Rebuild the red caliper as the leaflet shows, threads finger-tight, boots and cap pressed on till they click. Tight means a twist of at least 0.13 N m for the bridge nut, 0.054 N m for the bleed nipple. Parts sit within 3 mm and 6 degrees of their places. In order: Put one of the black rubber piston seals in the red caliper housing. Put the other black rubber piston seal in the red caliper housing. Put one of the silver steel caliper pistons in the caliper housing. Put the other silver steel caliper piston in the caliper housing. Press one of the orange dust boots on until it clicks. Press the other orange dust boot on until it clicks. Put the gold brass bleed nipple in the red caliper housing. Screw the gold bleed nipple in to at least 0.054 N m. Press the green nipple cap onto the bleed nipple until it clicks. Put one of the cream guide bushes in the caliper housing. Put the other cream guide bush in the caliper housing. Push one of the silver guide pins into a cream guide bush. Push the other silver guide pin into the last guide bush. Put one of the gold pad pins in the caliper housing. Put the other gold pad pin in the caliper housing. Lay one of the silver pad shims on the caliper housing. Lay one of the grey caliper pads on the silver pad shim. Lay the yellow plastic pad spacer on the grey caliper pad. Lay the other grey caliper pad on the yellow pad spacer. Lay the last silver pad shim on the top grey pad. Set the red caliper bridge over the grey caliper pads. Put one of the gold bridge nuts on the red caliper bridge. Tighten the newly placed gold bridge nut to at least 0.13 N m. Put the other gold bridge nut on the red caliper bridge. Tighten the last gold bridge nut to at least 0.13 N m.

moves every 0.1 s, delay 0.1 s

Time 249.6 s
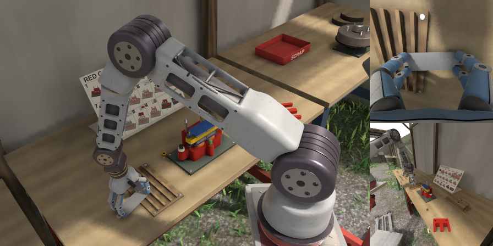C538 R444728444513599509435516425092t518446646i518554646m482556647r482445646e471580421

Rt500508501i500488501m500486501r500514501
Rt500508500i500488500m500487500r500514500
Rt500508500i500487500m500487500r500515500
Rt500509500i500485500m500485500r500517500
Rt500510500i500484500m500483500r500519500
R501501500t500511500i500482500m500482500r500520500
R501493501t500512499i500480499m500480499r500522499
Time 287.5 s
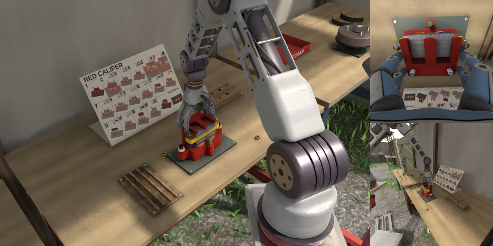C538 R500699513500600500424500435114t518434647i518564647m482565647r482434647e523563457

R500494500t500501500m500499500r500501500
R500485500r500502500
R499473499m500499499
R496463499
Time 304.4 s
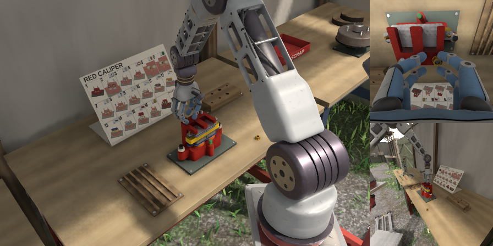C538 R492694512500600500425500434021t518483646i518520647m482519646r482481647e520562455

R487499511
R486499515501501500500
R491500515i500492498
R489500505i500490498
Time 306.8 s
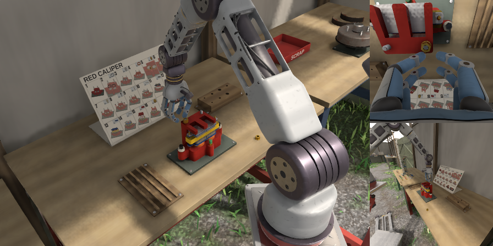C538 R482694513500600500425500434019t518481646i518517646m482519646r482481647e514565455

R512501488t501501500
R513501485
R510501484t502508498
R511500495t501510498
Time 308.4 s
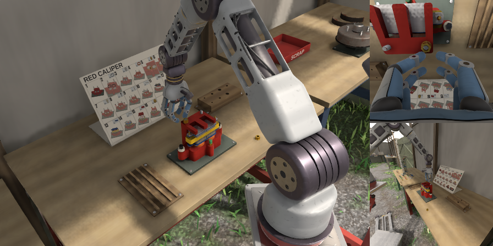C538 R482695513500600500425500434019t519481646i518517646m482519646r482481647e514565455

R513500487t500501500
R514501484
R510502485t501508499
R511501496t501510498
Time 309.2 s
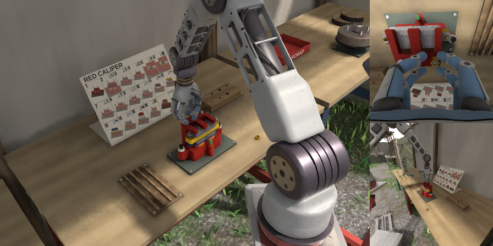C538 R492694511500600500425500434018t519484646i518519646m482519646r482481647e520561454

R488499511
R488500514
R492500514i500494499
R490499505i500492498
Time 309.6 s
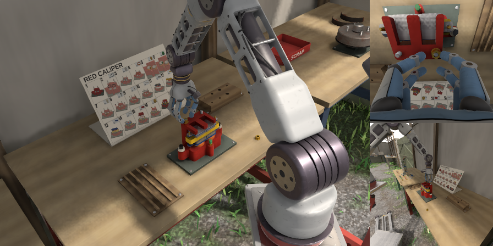C538 R488695515500600499425500434027t519481646i518525648m482519646r482481647e518564456

R482500489i500492498
R483501482i500497499
R497500487i500501500
R508499492
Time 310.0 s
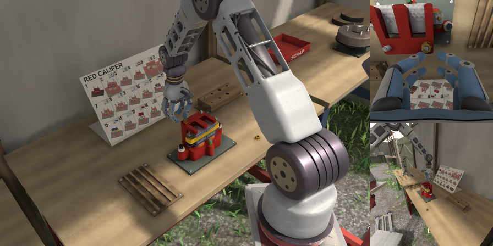C538 R482695513500600500425500434020t519481646i518517646m482519646r482481647e515565455

R512500489
R512501486
R509502485t501506499
R504501495t500508498
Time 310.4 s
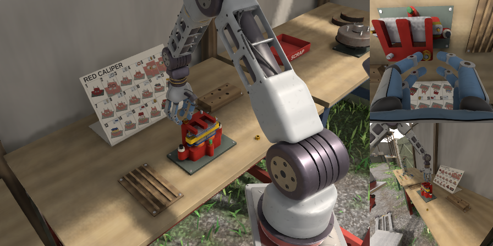C538 R486694509500600500425500434027t518476648i518519646m482519646r482481647e517562453

R501500512
R501500518t500502500
R499500512
R499500503t499500500
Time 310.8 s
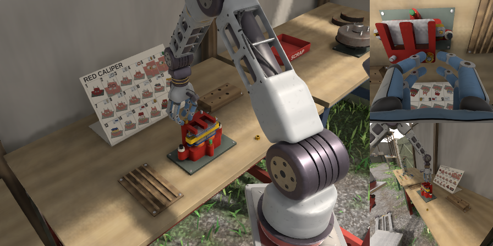C538 R487694512500600500425500434020t519483646i518519646m482519646r482481647e517563454

Rt500499500
hold
R499501499500490500500t500498500i500501500m500501500r500499500
R497501497500472500500t500498500
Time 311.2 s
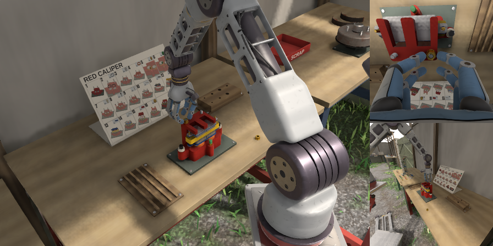C538 R487694512500600500426500433021t519482646i518519646m482519646r482481647e517563454

R497501496500470500500t500504500i500497500m500497500r500504500
R499500498500484500500i500496500m500495500r500505500
Rr500505500
Rt500505500i500496500m500495500r500506500
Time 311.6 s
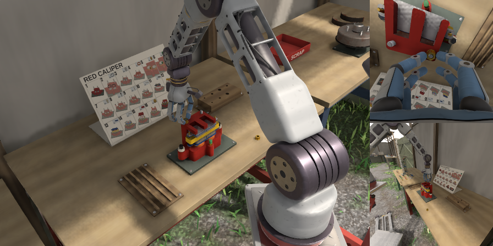C538 R486695511500600500450500413016t519484647i518517646m482516646r482484647e517563454

Rt500499500i500496500m500495500r500506500
Rt500499500i500501500m500495500r500506500
Ri500501500m500495500r500506500
Rm500495500r500506500
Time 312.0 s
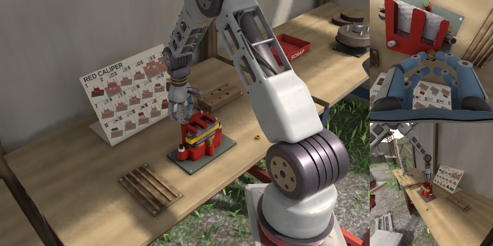C538 R486695511500600500450500414016t519484647i518516647m482511647r482490647e517563454

Rm500495500
Rt500501500i500499500m500497500r500501500
Rt500512496i500484494m500486493r500515492
Rt500502500i500499500m500498500r500503499
Rt500504498i500495498m500493497r500508497
Rt500514493i500480491m500479489r500522488
Rt500524487i500466481m500466477r500534477
Rt500527485i500463477m500463473r500538472
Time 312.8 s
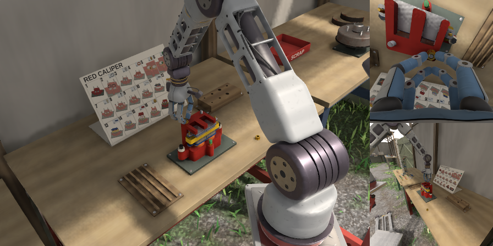C538 R486695511500600500450500414011t519487646i518514646m482506646r482495647e517563454

R500500501500507500500
R501500502500520500500i500464478r500537473
R503500503500529500500
R503500504500532500500
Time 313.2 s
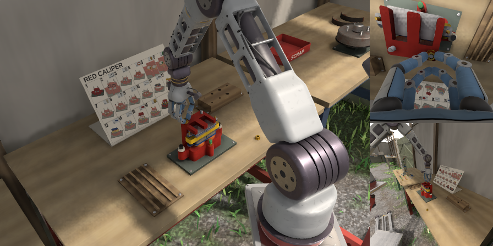C538 R487695512500600500434500425010t518487646i518513646m482505646r482496646e517563454

R503500503500526500500
hold
R500500500500503500500
hold
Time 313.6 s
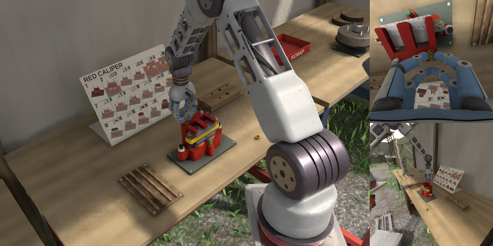C538 R488695513500600500415500447010t518487646i518513646m482505646r482496646e518563455

hold
R502500501500513500500
R503499502500525500500
R503499501500519500500
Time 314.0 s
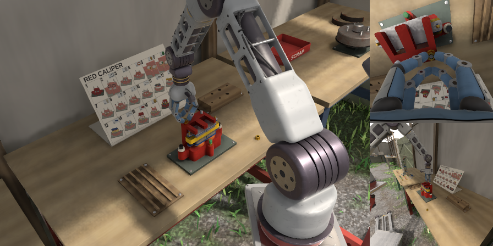C538 R488695513500600500409500458010t518487646i518513646m482505646r482496646e518563455

R501500500500507500500
R500500500
hold
R500500500500502500500
R502500501500514500500
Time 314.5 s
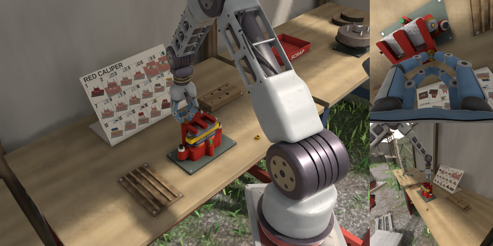C538 R489695513500600500405500469010t518487646i518513646m482505646r482496646e518563455

R503500501500524500500
R503500501500518500500
hold
hold
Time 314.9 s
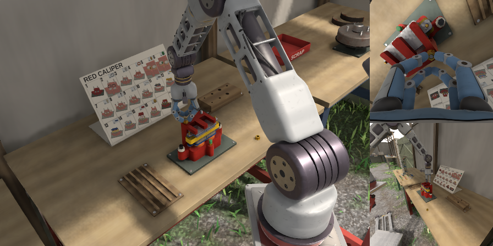C538 R490695513500600500400500492010t518487646i518513646m482505646r482496646e518563455

R502499500500514500500
R504499500500525501500
R503500500500519501500
R501499500500507500500
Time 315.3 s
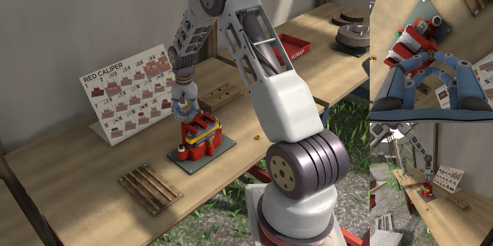C538 R491695513500600500401500511010t518487646i518513646m482505646r482496646e519563455

hold
hold
R501500500500507500500
R502500500500513500500
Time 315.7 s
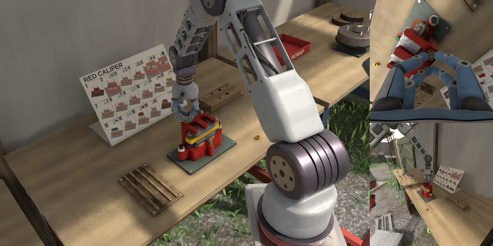C538 R491695513500600500401500517010t518487646i518514646m482505646r482496646e519563455

R501499500500510500500
hold
hold
Rt501520490i499472485m500471482r500529481
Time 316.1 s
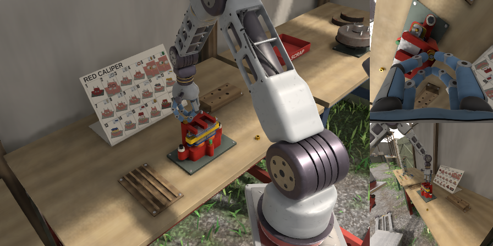C538 R491695513500600500404500528012t517486646i518514646m482506646r482495647e519563455

Rt500507497i500490496m500489495r500511495
Rt500499500i500500501m500500501r500500501
Ri500501500m500501500r500499500
hold
Rt500500499i500500499m500500499r500500499
Rt500498499i500502499m500502499r500498499
Rt501493500i500507500m500508500r500493500
Rt501491500i500509500m500512500r500488500
Rt501494501i500506501m500511500r500487500
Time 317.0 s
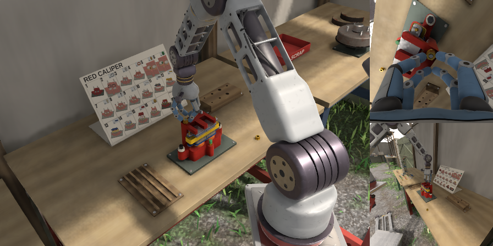C538 R491695513500600500404500529019t517482646i518518646m482510646r482492646e519563455

Rt500499501i500502501
Ri500499500
R500499500t500503500i500497500
R501492500i500498500
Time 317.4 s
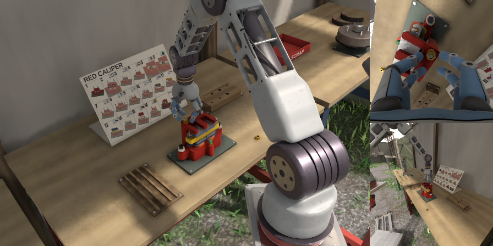C538 R491695513500600500404500529030t518477647i518523647m482520646r482480647e519563455

R504484501m500501500
R518484504500498500500
R534489508500496500500
R548494512500494500500
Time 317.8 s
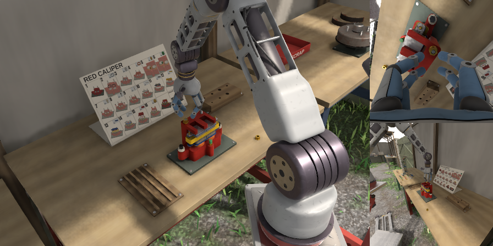C538 R494690514500600500404500528026t518479647i518521647m482521646r482479647e522559453

R554499514500493500500
R556506514500493500500
R555511514500494499500
R553518513500494499500
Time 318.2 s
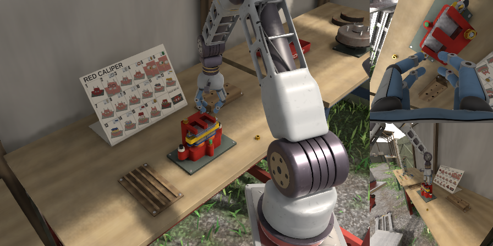C538 R517689519499600500402499519026t518479647i518521647m482521646r482479647e534557456

R551525512500494499500
R547532511500494500500
R543537511500495500500
R540540510501495499500
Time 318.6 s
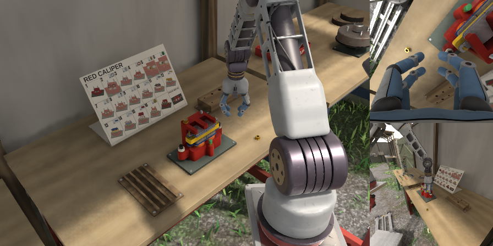C538 R539700523499600500400499510026t518479647i518521647m482521646r482479647e546563464

R538541510501495499500
R535538509500496500500
R530533507500497500500
R521525504
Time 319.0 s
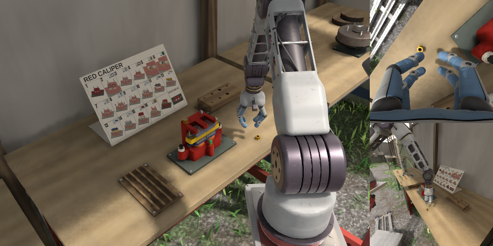C538 R555717526499600500400499503026t518479647i518521647m482521646r482479647e555576473

R512517503501499499500
R505509502
R501503501
R500500500500500500500
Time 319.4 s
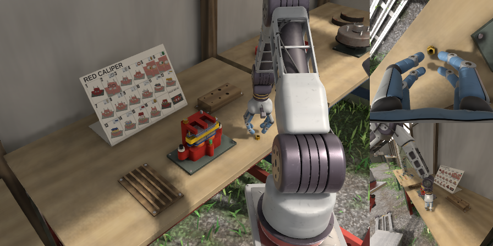C538 R562725528500600500400500501026t518479647i518521647m482521646r482479647e559582477

hold
hold
R500507499
R500513498
R500515498
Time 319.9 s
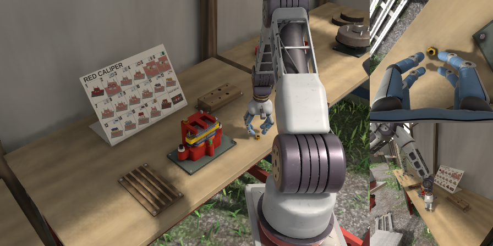C538 R562727527500600500400500500026t518479647i518521647m482521646r482479647e559583477

R500512499
R500507500
hold
hold
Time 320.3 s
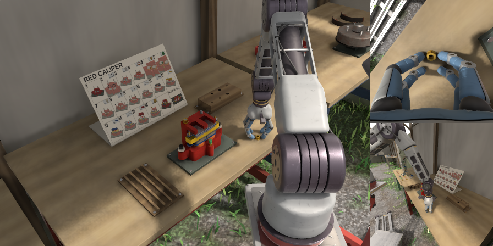C538 R562731527500600500400500501026t518479647i518521647m482521646r482479647e559586479

Rt500503500i500496500m500497500r500503500
Rt500505500i500495500m500494500r500505500
Ri500495500m500491500
Rt500505500i500495500m500496500r500505500
Rt500505500i500495500m500495500r500505500
Ri500495500r500505500
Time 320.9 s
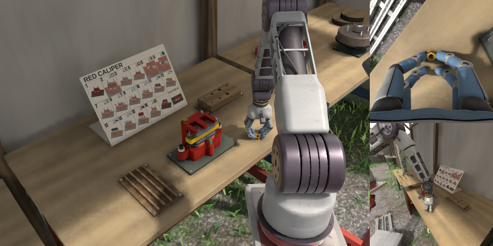C538 R562731527500600500400500501016t518484647i518516647m482514646r482484647e559586479

Rt500502499i500495498m500495499r500504499
Rt500503498i500493497m500496498r500503498
Rt500506498i500491497m500494498r500505498
Ri500492498
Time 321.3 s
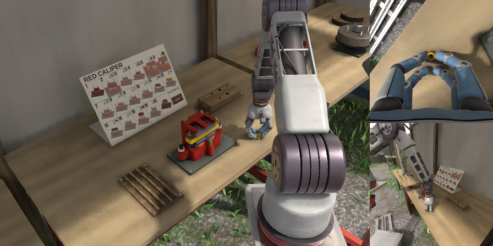C538 R562731527500600500400500501013t518485647i518515647m482510646r482489646e559586479

hold
hold
hold
R499492500
R496483500500499500500
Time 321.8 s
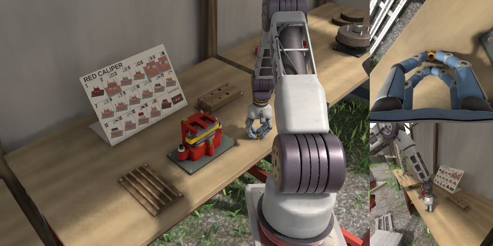C538 R562731527500600500400500501013t518486647i518515647m482507645r482492645e559586479

R485475500500496500500
R472471499500494500500
R462467498500492500500
R457466499499491500500
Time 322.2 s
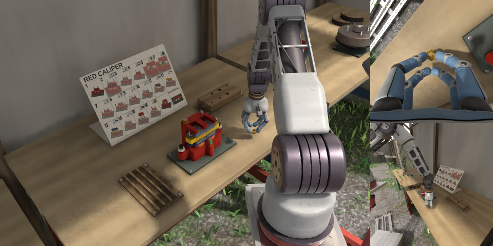C538 R555721527500600501400500496013t518486647i518515647m482507645r482492645e555579475

R455465499499490500500
R455465499500490500500
R455466499500490500500
R454467499500489500500
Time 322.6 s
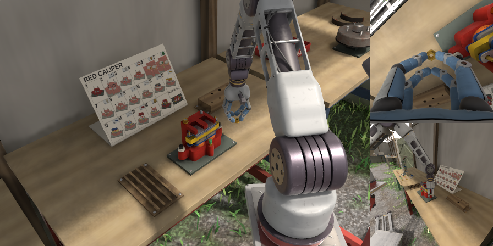C538 R536706527500600500402500481013t518486647i518515647m482507645r482492645e544569468

R453468499500489501500
R453471498499489501500
R455479499499490500500
R459487499500491500500
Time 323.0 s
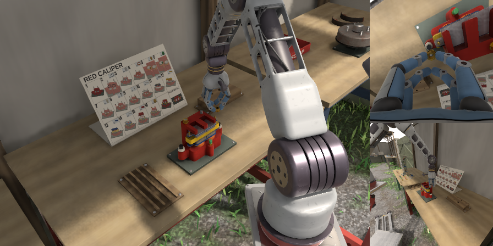C538 R516692528500600500406500466013t518486647i518515647m482507645r482492645e534564462

R470496499500494500500
R481502500500496501500
R491503500
hold
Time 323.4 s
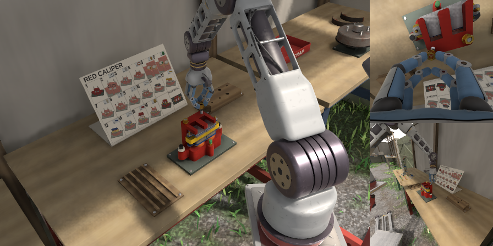C538 R503690528500600500410500456013t518486647i518515647m482507645r482492645e527565460

R500500500500500500500
hold
R501501499
R503503497
R504504494
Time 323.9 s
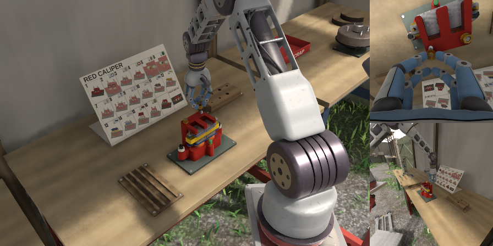C538 R502690528500600500410500456013t518486647i518515647m482507645r482492645e527565461

R503503495
R501502498
R500503500
R500505500
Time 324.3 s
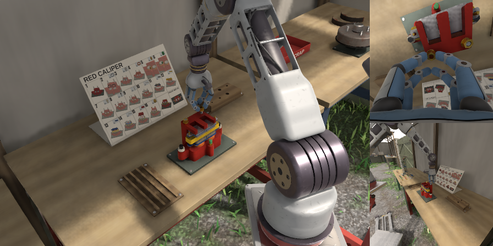C538 R503691526500600500410500456013t518486647i518515647m482507645r482492645e527565460

R500506501
R500505500
R500503500
hold
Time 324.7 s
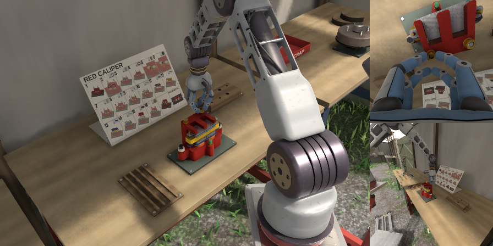C538 R503694526500600500410500456013t518486647i518515647m482507645r482492645e527566461

hold
Rt500504499i500493498
Rt500501499i500498499
Rt500499500i500501500m500501500r500499500
hold
Rt500499500i500501500m500502500r500498500
Rt500499500i500501500m500502500r500498500
Rt500497500i500503500m500504500r500496500
Rt500496500i500504500m500508501r500493501
Ri500503499m500508501r500493501
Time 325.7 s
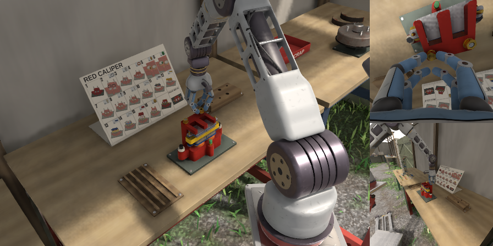C538 R503694526500600500410500456018t518483647i518517648m482509645r482490645e527566461

Rt500499499i500501499m500507501r500494501
R500501500500498500500m500504501r500496501
R498501499500486500500m500503501
R498502498500475500500
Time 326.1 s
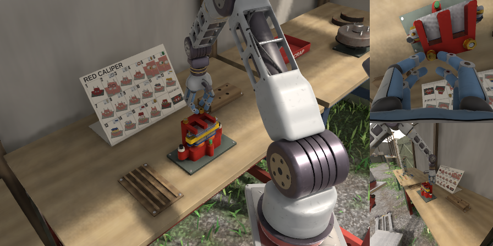C538 R503694526500600500411500455023t518481646i518520647m482517646r482482646e527566461

R509501497500480500500
R519501498
R512500502
R497500505i500498499
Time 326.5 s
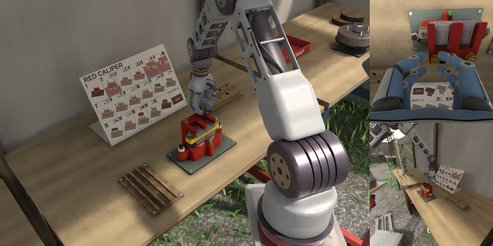C538 R507694525500600500425500434023t518481646i518520647m482519646r482482646e528565461

R489500509
R487499514
R488500516i500494499
R491500511i500489498
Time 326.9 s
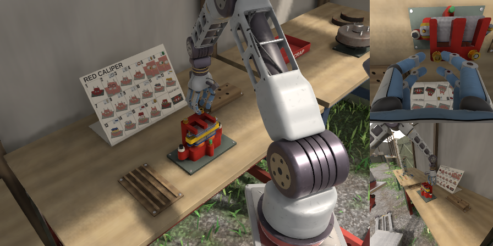C538 R504694528500600499425499434030t518481646i518527648m482519646r482482646e527567463

R485500496i500489498
R479500482i500491498
R487500482i500499500
R503500489i500502500
